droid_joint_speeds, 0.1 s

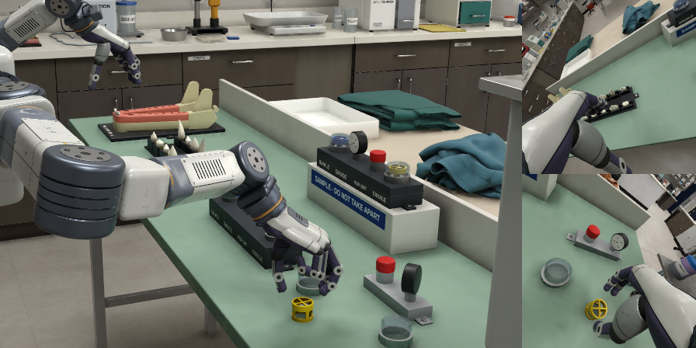R joints 95 105 -107 123 -132 65 -110, 397 -530 58, 0 0 -100, 77 -64 0, 51, tips 15 14 124, 24 80 126, 7 80 125, -10 40 66, -21 39 59. L joints 81 56 -52 122 68 -100 56, 500 228 259, 0 0 -100, -100 0 0, 96, tips 15 12 123, 21 -106 124, 4 -106 125, -13 -107 122, -28 -104 102. Torso joints 668. Base. Camera -401 -1368 605, 62 73 -30, 77 -64 1

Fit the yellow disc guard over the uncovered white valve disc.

[-0.01, -0.01, -0.01, 0.00, -0.02, -0.01, 0.03, 0.47, 0.000, 0.000, 0.000, 0.000, 0.000, 0.000, 0.000, 0.000, 0.000, 0.000, 0.000, 0.000, 0.000, 0.000, 0.000, 0.01, 0.00, 0.00, 0.01, 0.00, -0.01, 0.01, 0.00, 0.000, 0.000, 0.000, 0.000, 0.000, 0.000, 0.000, 0.000, 0.000, 0.000, 0.000, 0.000, 0.000, 0.000, 0.000, 0.000, 0.000, 0.000, 0.00]
